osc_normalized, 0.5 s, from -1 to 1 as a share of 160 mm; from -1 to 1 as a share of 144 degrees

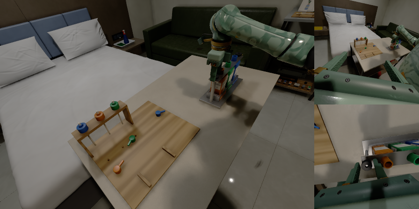R 78 -622 162, 0 0 -100, -71 -71 0, 39. L 395 108 425, 14 -93 -35, -99 -13 -6, 110. Base. Camera 350 -117 509, -1 -74 -67, -99 12 -12

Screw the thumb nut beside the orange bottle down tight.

[-0.002, 0.005, -0.001, 0.000, 0.000, 0.002, 1.00, 0.000, 0.000, 0.000, 0.000, 0.000, 0.000, -1.00, 0.000, 0.000, 0.000]
